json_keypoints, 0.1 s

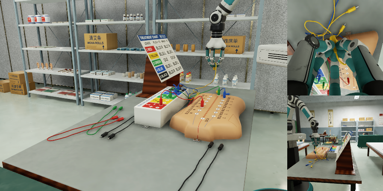R 451 223 203, 1 -1 -100, -94 35 -1, 3, tips 0 -14 144, 12 -2 146, 4 6 144, -5 4 144, -9 -4 147. Base. Camera -656 1019 395, 91 -31 -27, -32 -95 -1
{"arm": {"points": [449.7, 223.9, 323.1, 461.4, 219.2, 203.2, 440.0, 227.2, 203.0], "thumb": [0.0, -14.4, 143.5], "index": [12.2, -2.1, 146.1], "middle": [4.0, 6.3, 144.1], "ring": [-4.6, 4.4, 143.9], "little": [-9.1, -4.3, 146.6]}, "base": [0.0, 0.0, 0.000]}

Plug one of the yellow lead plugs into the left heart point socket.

{"arm": {"points": [398.1, 252.8, 323.1, 418.7, 249.1, 203.0, 376.6, 256.5, 203.1], "thumb": [0.0, 6.0, 129.0], "index": [-24.8, 7.9, 113.1], "middle": [-14.9, -20.7, 114.2], "ring": [15.3, -21.5, 113.9], "little": [27.9, 9.7, 111.6]}, "base": [0.1, -0.1, 0.000]}
